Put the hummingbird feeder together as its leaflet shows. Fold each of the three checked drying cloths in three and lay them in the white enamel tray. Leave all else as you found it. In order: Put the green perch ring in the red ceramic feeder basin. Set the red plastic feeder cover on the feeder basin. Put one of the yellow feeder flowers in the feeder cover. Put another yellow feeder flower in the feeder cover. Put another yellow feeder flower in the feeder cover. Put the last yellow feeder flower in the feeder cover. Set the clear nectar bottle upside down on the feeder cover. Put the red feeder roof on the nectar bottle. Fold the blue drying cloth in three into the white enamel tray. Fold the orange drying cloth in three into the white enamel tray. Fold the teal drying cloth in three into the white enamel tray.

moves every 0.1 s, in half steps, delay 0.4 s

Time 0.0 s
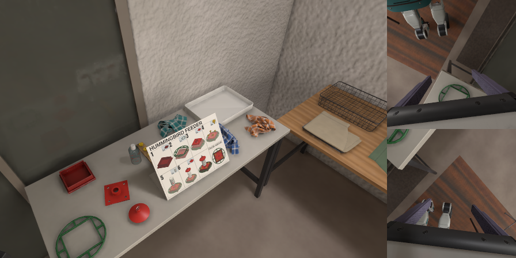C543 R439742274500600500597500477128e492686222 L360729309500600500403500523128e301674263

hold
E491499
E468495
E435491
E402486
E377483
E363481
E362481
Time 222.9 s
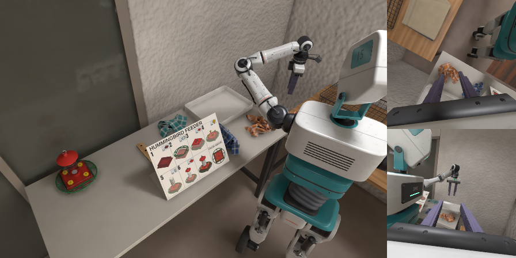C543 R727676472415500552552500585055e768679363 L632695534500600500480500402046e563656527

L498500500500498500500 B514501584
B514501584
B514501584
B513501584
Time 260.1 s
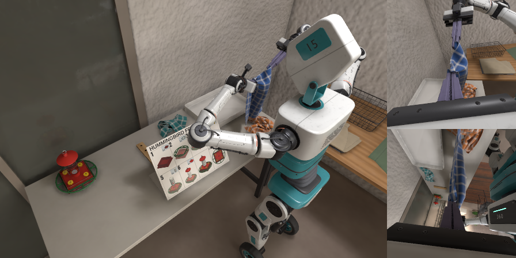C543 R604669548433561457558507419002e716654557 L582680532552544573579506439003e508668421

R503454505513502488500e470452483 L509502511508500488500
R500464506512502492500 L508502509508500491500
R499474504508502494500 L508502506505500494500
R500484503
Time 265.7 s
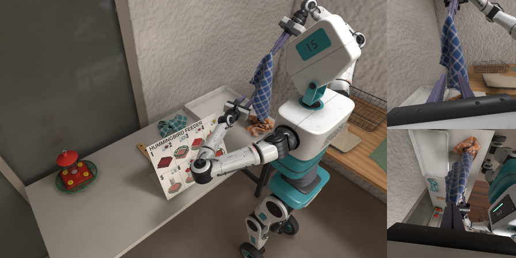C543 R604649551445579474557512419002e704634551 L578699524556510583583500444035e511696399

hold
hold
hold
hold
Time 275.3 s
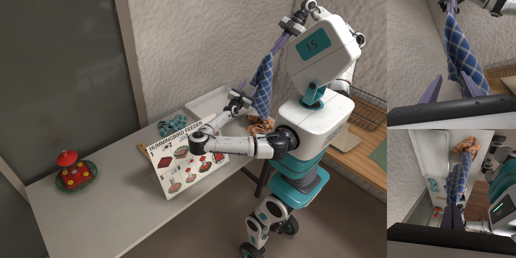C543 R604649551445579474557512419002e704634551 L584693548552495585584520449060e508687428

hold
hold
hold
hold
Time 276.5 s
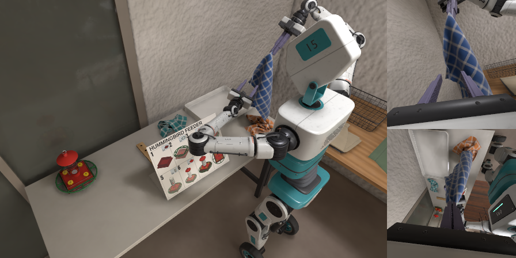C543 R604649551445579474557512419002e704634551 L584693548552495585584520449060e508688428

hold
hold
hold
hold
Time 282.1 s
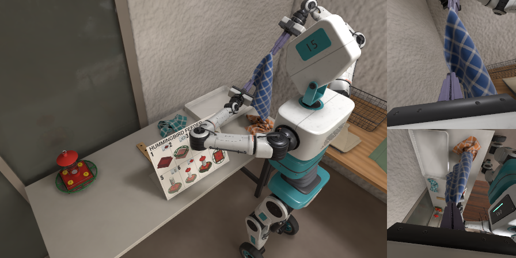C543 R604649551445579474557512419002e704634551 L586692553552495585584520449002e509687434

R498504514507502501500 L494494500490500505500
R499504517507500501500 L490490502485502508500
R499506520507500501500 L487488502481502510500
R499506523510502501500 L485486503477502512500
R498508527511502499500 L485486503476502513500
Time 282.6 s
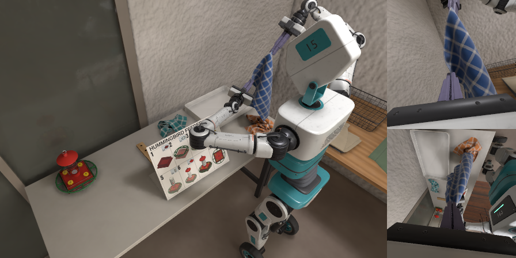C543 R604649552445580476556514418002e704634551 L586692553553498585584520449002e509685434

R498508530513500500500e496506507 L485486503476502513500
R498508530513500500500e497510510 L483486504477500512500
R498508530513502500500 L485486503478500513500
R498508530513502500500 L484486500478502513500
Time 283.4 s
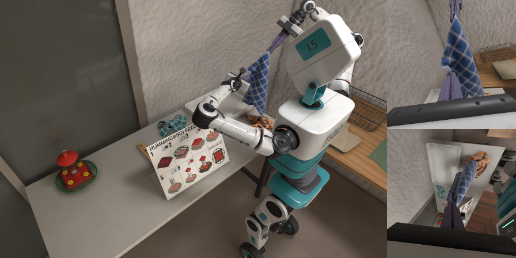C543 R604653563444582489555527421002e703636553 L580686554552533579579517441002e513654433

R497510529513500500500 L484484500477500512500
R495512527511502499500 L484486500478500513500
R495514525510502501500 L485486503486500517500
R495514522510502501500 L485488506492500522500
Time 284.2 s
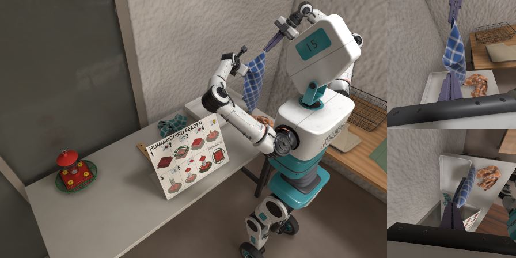C543 R602657575444583504554540426002e703637554 L572680555542565563575514435002e523638440

R493518520510502501500 L485488508499500526500
R493518520508500499500 L485488508498498527500
R493520520507500501500e500500500 L485486508498498527500e541468511
R495518522507502501500 L487486510496498526500e541472511
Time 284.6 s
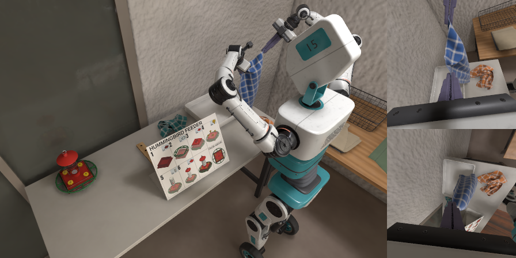C543 R601661580444583510554545429002e703638555 L569677557528574561571527435002e530631442

R493516520510500501500 L487486510499500526500e538476511
R492518519508500499500 L485488508499500526500
R493516518507500501500 L485486508499498526500
R496514515 L486486507498498524500
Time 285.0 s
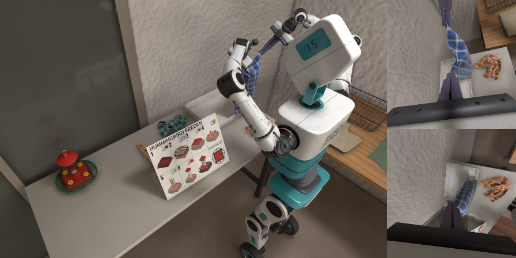C543 R599665585444582515553549431002e703639555 L566675559512579560565539435002e537625445

R497510513504502501500 L489490507499498520500
R498508512506502500500 L492492506498500514500
R498506506 L496496502499500507500
hold
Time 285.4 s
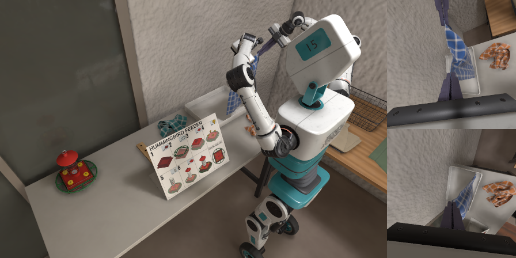C543 R598669589444581520553553434002e703640556 L563672560497580559557550435002e545620447

L500500500
hold
hold
hold
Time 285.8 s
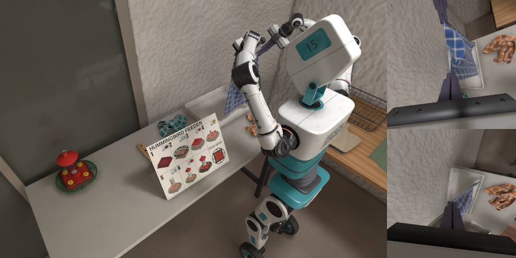C543 R597670591445580522553554435002e703641556 L561670561490580559553554435002e550619449

hold
hold
hold
hold
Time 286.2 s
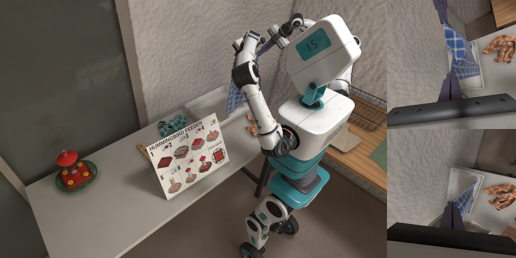C543 R597670591445580522553554435002e703641556 L561670561490580559553554435002e550619449

hold
hold
hold
hold
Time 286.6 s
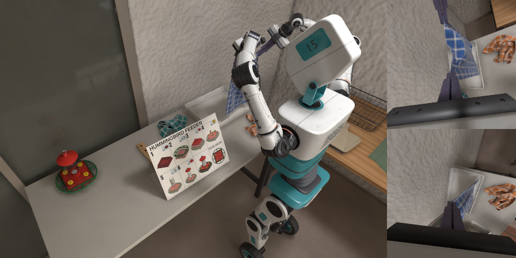C543 R597670590445580522553554435002e703641556 L561670561490580559553554435002e550619449

hold
hold
hold
hold
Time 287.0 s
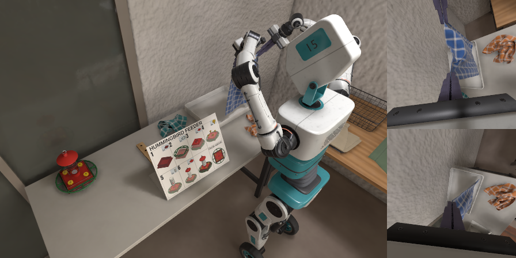C543 R597670590445580522553554435002e703641556 L561670561490580559553554435002e550619449

hold
hold
hold
hold
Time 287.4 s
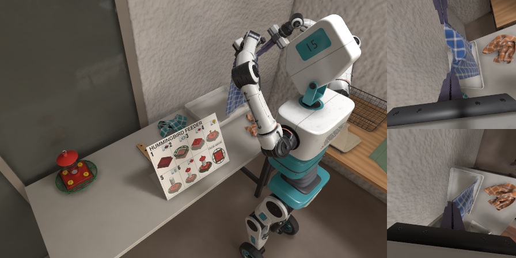C543 R597670590445580522553554435002e703641556 L561670561490580559553554435002e550619449

hold
hold
hold
hold
hold
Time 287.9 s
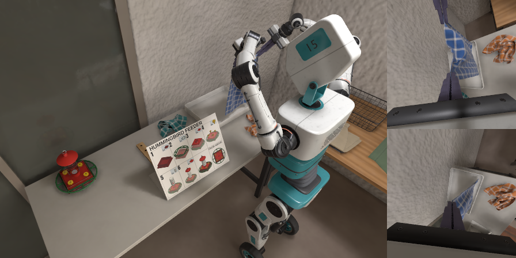C543 R597670590445580522553554435002e703641556 L561670561490580559553554435002e550619449

B506500500
B519500500
B533500500
B537500500
B529500500
B514500500
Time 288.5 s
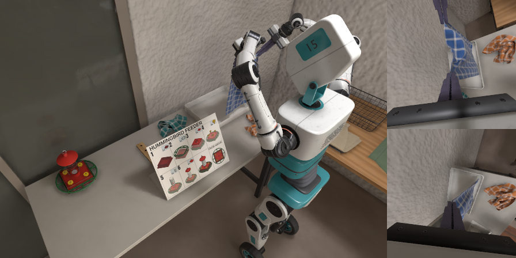C543 R597670591445580522553555435002e703641557 L561670561490580559553555435002e549619449

hold
hold
hold
hold
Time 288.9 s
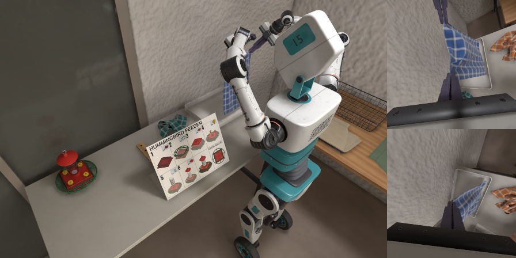C543 R587671603445581522553554435002e694641568 L551671573490581558553554435002e540619460

hold
hold
hold
hold
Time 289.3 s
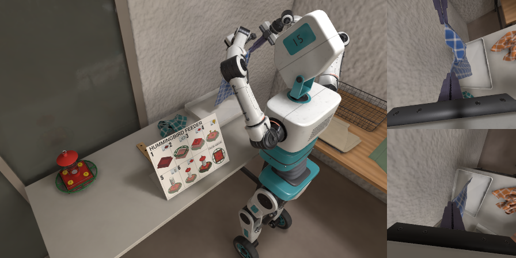C543 R588670602445580522553555435002e694641568 L552670573490580559553555435002e540619460

hold
hold
hold
hold
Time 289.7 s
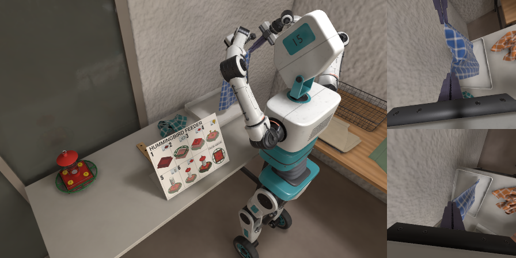C543 R588670602445580522553554435002e694641568 L552670573490580559553554435002e540619460

hold
hold
hold
hold
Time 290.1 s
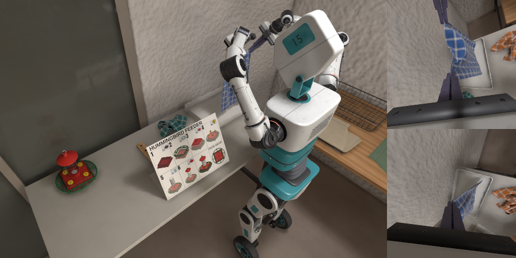C543 R588670602445580522553554435002e694641568 L552670573490580559553554435002e540619460

hold
hold
hold
hold
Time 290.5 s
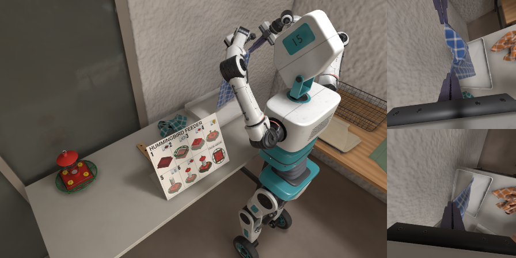C543 R588670602445580522553554435002e694641568 L552670573490580559553554435002e540619460

hold
hold
hold
hold
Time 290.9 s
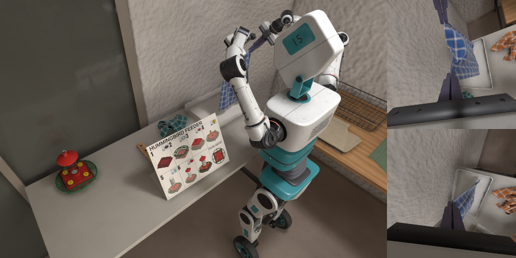C543 R588670602445580522553554435002e694641568 L552670573490580559553554435002e540619460

hold
hold
hold
hold
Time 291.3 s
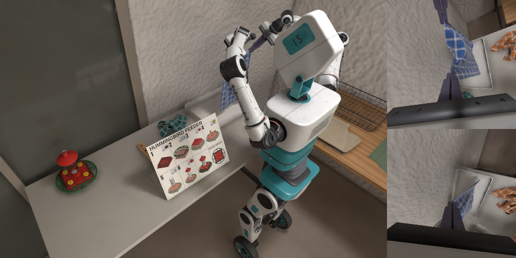C543 R588670602445580522553554435002e694641568 L552670573490580559553554435002e540619460

hold
hold
hold
hold
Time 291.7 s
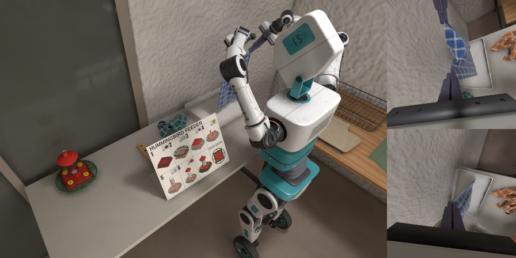C543 R588670602445580522553554435002e694641568 L552670573490580559553554435002e540619460

hold
hold
hold
hold
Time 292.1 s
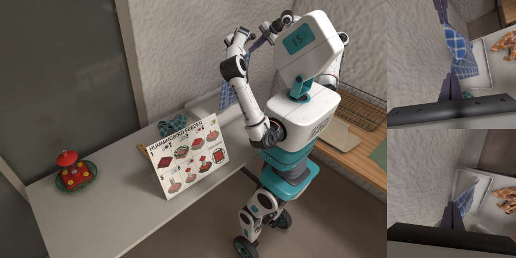C543 R588670602445580522553554435002e694641568 L552670573490580559553554435002e540619460

hold
hold
hold
hold
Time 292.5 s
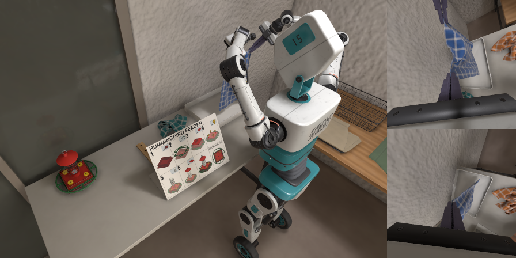C543 R588670602445580522553554435002e694641568 L552670573490580559553554435002e540619460

hold
hold
hold
hold
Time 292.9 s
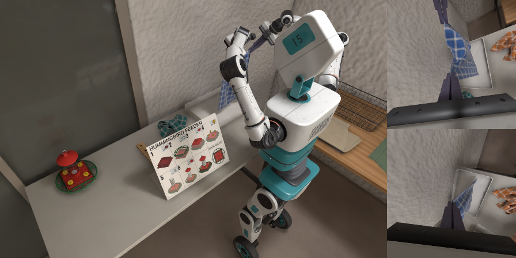C543 R588670602445580522553554435002e694641568 L552670573490580559553554435002e540619460

hold
hold
hold
hold
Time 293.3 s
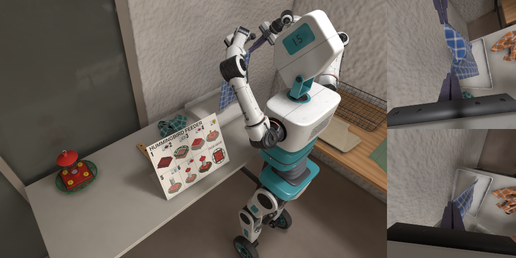C543 R588670602445580522553554435002e694641568 L552670573490580559553554435002e540619460

hold
hold
hold
R496502505 L495502503
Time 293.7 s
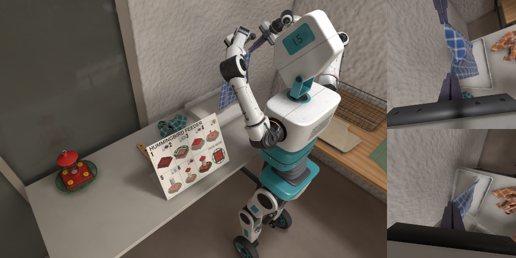C543 R588670602445580522553554435002e694641568 L552670573490580559553554435002e540619460

R492502512 L488504508
R487504518502500501500 L483506514502500501500
R485506524 L477508517
R484506525502500501500 L475508518502500501500
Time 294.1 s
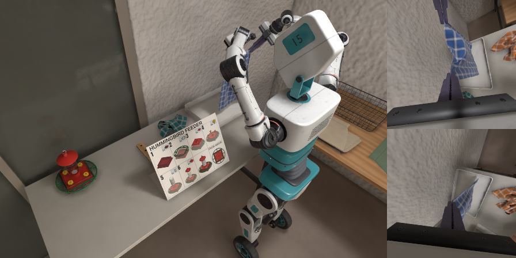C543 R588670602445580522553554435002e694641568 L552670573490580559553554435002e540619460

R482504527 L475510518502500501500
R481506526503500503500 L473510519
R482506527 L476508519502500501500
R484506525 L476508519
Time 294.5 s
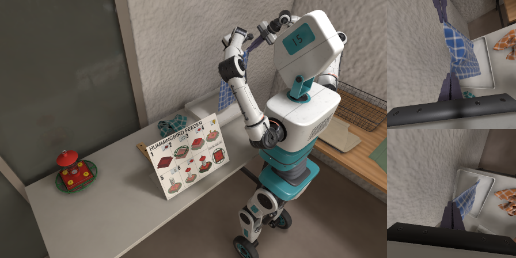C543 R585671606444580522553555435002e691641569 L548672576489580559553555435002e539620462

R484504525502500501500 L475508518503500503500
R484504525 L475508518
R481506526503500503500 L476508519
R481506526 L476508519502500501500
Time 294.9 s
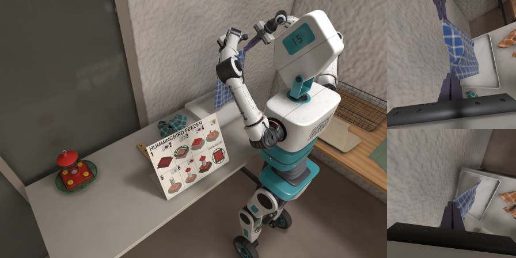C543 R582673612443579523552556436002e687641571 L543674580489579560552556436002e537623465

R484506525 L476508519
R484506525502500501500 L476508519502500501500
R484506525503502503500e482498503 L475508521503500503500
R484506525e480496502 L473508519
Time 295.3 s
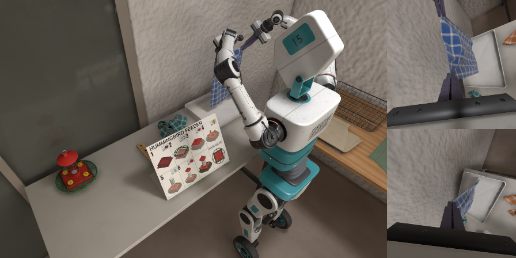C543 R578674617443578524552557436002e683642572 L537675584488579561552557436002e535626468

R484506525502500501500 L475508518
R481508526 L478508520502500501500
R479508524502500501500 L481510523
R482508524503500503500 L481510523502500501500
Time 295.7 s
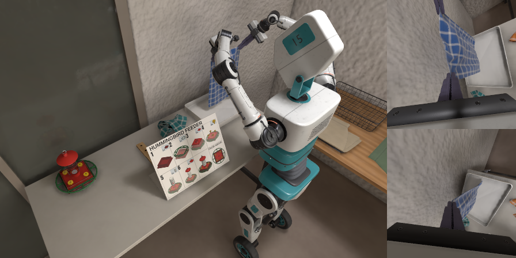C543 R574675623442578525551558437002e678642573 L532677588488578562551558437002e534630472

R483510523 L481510523
R483510523 L479510524503500503500
R481510523 L479510524
R481510523502500501500 L481510523
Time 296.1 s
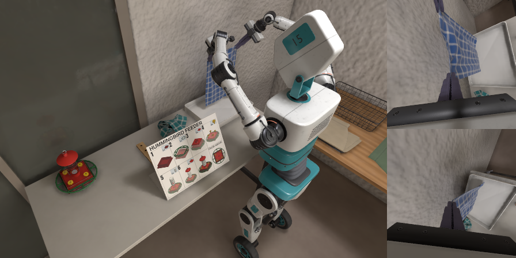C543 R570677628442577525551559437002e672643575 L527679592487577562551559437002e534634476

R481510523503500503500 L482510524
R481508523 L482510524502500501500
R482510524 L481510523
R481510523503502500500 L479510524503500503500
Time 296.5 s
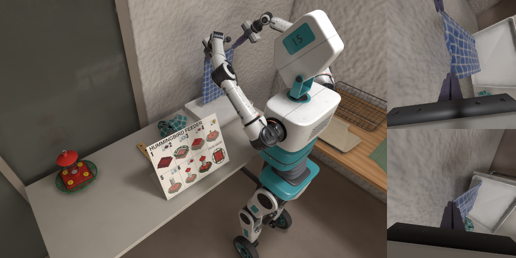C543 R566679633441577526550560438002e667645576 L522682598486576563550560438002e534638480

R481510523 L481510523
R484508518502500501500 L484508518
R491504513 L488506514
R496502507502500501500
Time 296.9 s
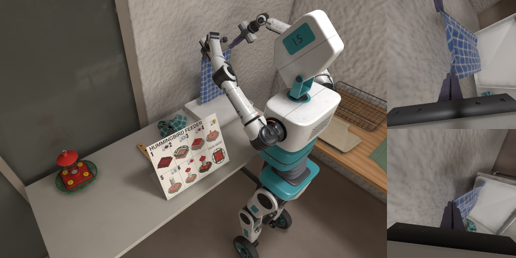C543 R562681638440576526550561438002e661647577 L519684603486576563550560438002e536644486

hold
hold
hold
hold
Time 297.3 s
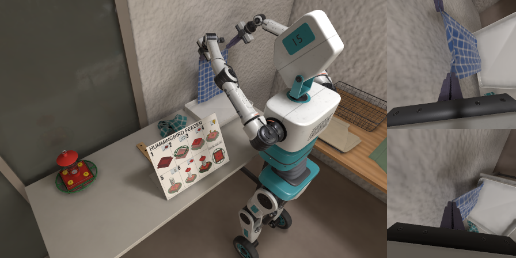C543 R559683642440575527550561439002e655649577 L515686607486576564550561439002e539650491

hold
hold
hold
hold
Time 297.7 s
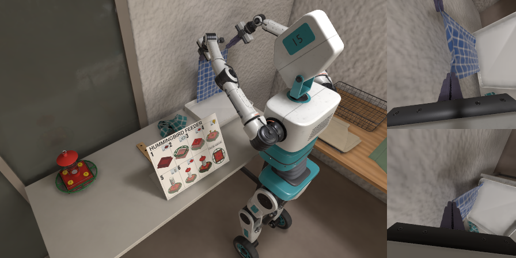C543 R559683642440575528549562439002e655650577 L515686607486575564549562439002e539650491

hold
hold
hold
hold
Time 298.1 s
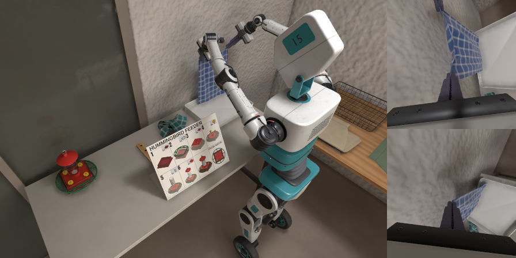C543 R559683642440575528549562439002e655650577 L515686607486575564549562439002e539650491

hold
hold
hold
hold
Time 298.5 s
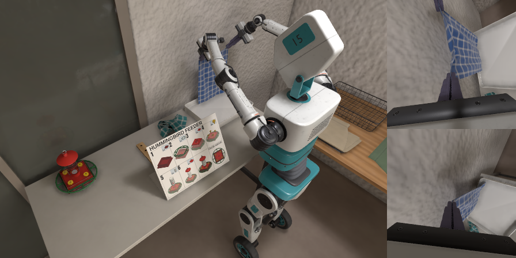C543 R559683642440575528549562439002e655650577 L515686607486575564549562439002e539650491

hold
hold
hold
hold
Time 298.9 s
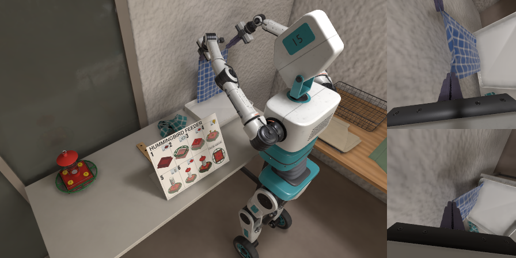C543 R559683642440575528549562439002e655650577 L515686607486575564549562439002e539650491

hold
hold
hold
hold
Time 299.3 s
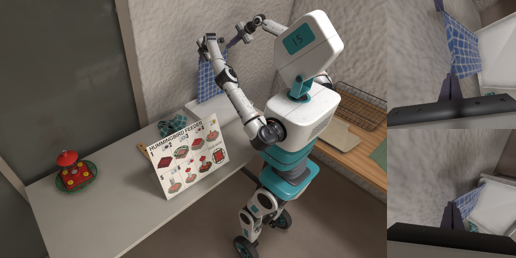C543 R559683642440575528549562439002e655650577 L515686607486575564549562439002e539650491

hold
hold
hold
hold
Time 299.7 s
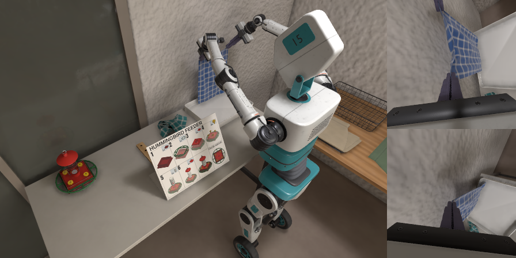C543 R559683642440575528549562439002e655650577 L515686607486575564549562439002e539650491

hold
R503504497498500499500 L501504498
R505508494497500497500 L504508495498500499500
R509512489497500497500 L508514491497500497500
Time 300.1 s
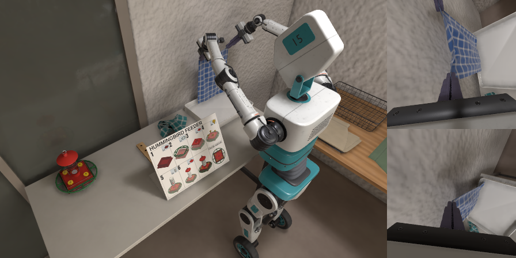C543 R559683642440575528549562439002e655650577 L515686607486575564549562439002e539650491

R512516486497500497500 L512518486495500496500
R512516486497500497500 L512518486497500497500
R512516486 L512518486497500497500
R513516485498500499500 L513516485
